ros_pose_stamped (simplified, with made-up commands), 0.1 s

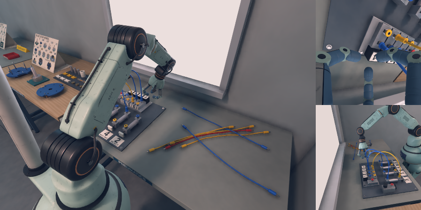R 560 163 118, -8 38 -92, 10 92 37, 31, tips 0 -23 133, 20 12 132, -20 12 133. Base. Camera -120 -369 693, 65 46 -60, 57 -82 -1
pose: {position: {x: 0.5602, y: 0.1632, z: 0.1179}, orientation: {x: -0.040, y: -0.980, z: -0.190, w: 0.051}}
gripper: {position: 0.0306}
thumb: {thumb_x: 0.0000, thumb_y: -0.0232, thumb_z: 0.1327}
index: {index_x: 0.0204, index_y: 0.0119, index_z: 0.1322}
middle: {middle_x: -0.0199, middle_y: 0.0118, middle_z: 0.1331}
base: {forward: 0.0000, left: 0.0000, turn_left: 0.000}

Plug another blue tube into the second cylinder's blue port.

pose: {position: {x: 0.5598, y: 0.1512, z: 0.1170}, orientation: {x: -0.118, y: -0.972, z: -0.194, w: 0.063}}
gripper: {position: 0.0310}
index: {index_x: 0.0205, index_y: 0.0121, index_z: 0.1323}
middle: {middle_x: -0.0198, middle_y: 0.0116, middle_z: 0.1332}
base: {forward: 0.0000, left: 0.0001, turn_left: 0.000}
